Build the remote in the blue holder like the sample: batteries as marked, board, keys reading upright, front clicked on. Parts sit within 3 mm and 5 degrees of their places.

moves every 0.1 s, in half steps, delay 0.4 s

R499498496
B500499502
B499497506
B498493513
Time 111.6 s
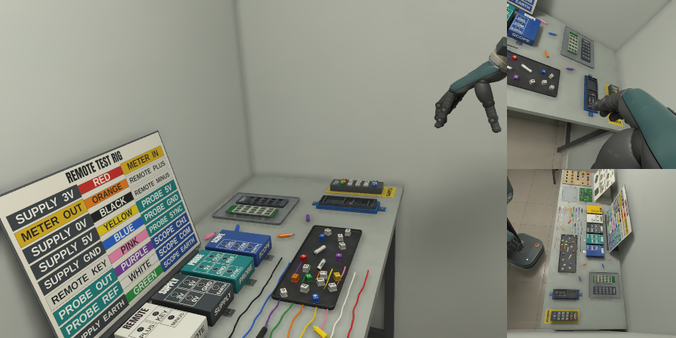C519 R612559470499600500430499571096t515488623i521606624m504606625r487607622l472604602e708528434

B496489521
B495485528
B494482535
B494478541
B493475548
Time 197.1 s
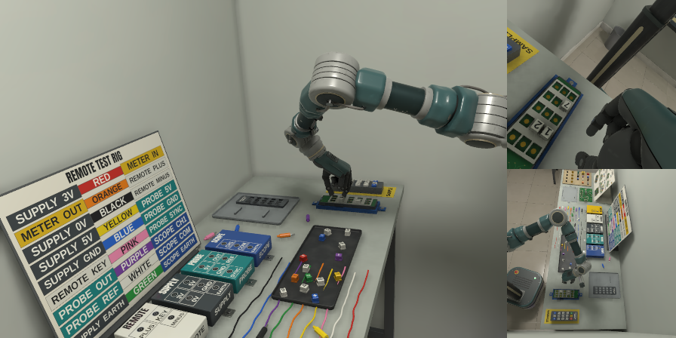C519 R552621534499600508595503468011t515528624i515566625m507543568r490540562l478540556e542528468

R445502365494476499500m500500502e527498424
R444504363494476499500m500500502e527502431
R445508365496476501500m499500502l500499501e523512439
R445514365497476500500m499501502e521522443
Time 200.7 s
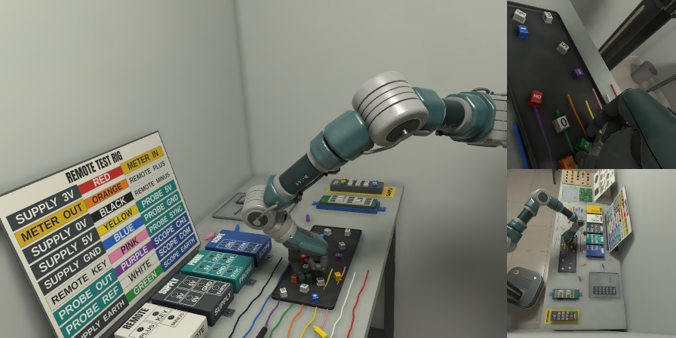C519 R521635453500600500597500522010t515529624i515565625m506543574r490540566l478539560e555536420

Rt500501500i500498500
Rt501505498i501495498m500500499l501500499
Rt501510496i501491496m500500497r500500497l501500497
Rt501513495i502488495
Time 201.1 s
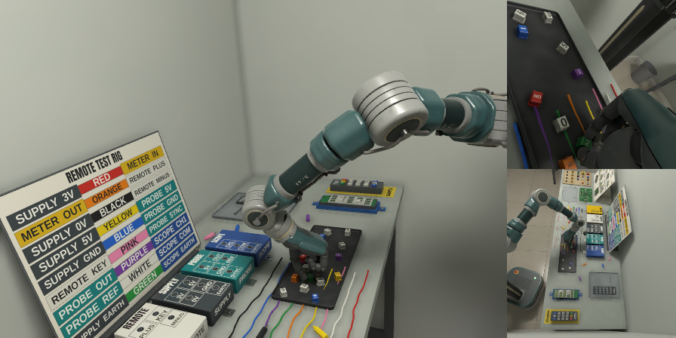C519 R521635453500600500597500522002t515534625i516559626m506544574r490540566l478539560e555536420

R503496500t501512496i502489496m500500497r500500497l501500497
R503482500m500500497r500500497l501501497
R502466503501504502500m500500497
R510456520503528500500m500500497r500500497l500500498
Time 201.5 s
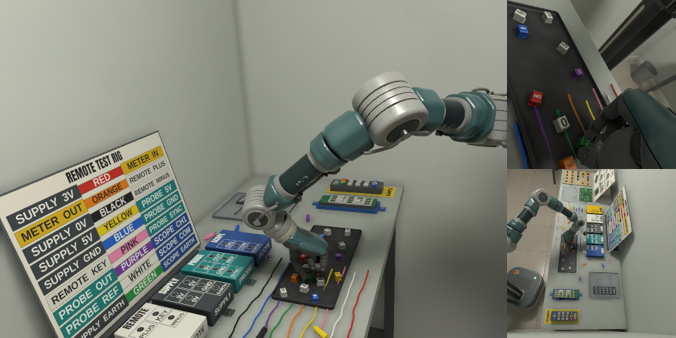C519 R521635453500600500597500522001t515535624i516558625m506544573r490540564l479539558e555536420

R517456547506556498500m500500497r500500497l500500498
R527460589508572497500e467474568
R536466622508578497500m500500497r500501497l500501498
R543472639508578497500
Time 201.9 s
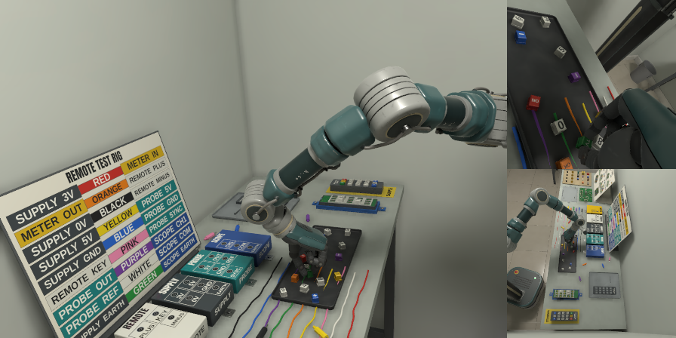C519 R521631453500600500598500520000t515535624i516558625m506544569r490540561l479540555e556534420

R543476642506578495500m500500497
R543482642506578495500
R543486642505578494500m500501498r500501499l500501499
R544490643504578492500
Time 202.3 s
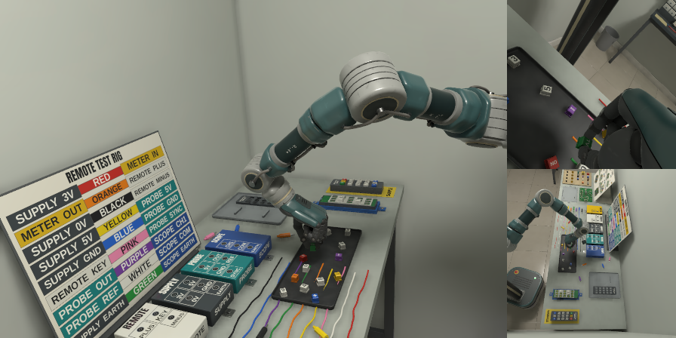C519 R526624472503600505596498471001t515535624i516558625m506544566r490541558l479540552e551528431

R544492643504576492500
R542496644504576492500r499502499
R544498643503576493500
R544504643501578492500
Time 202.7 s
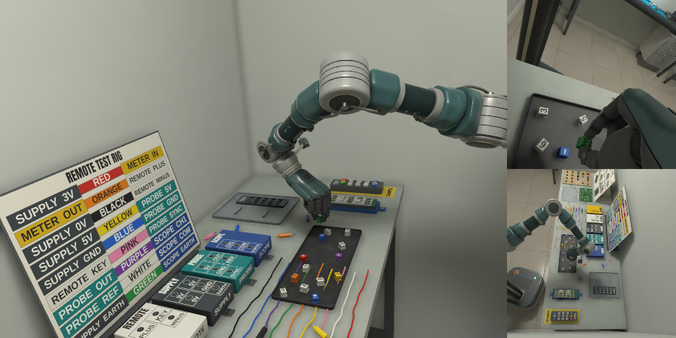C519 R534620500510599505567496426001t515536624i516558625m506545563r490542557l478541551e544528453

R543510639500578493500
R537516616497578492500
R529520588498574494500
R517524552499560496500
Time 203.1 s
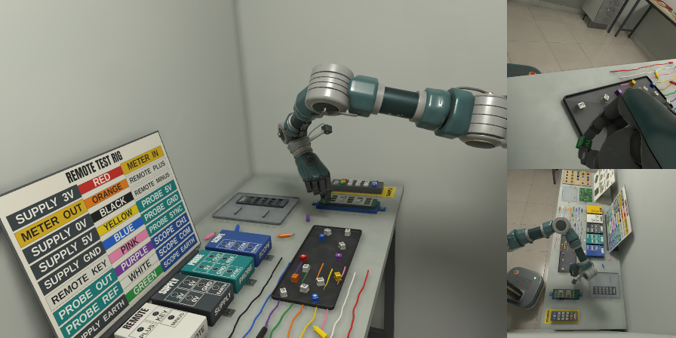C519 R543620529518598498519495402001t515536624i516558625m506545563r490543556l478541551e541535481

R508526524499540498500
R502520506500520500500
R500508500
hold
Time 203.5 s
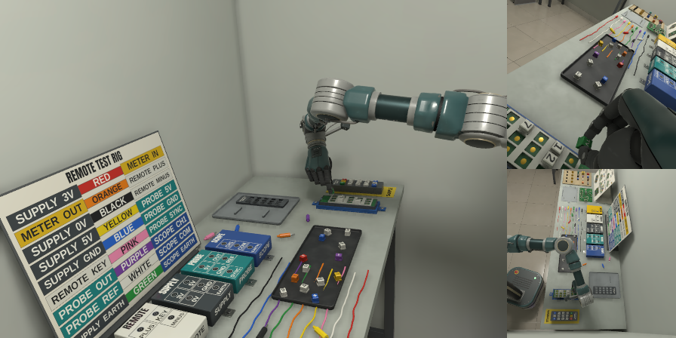C519 R550623550520597486467494406001t515536624i516558625m506545563r490543556l478541551e547546506

hold
hold
R500500497500500500500
hold
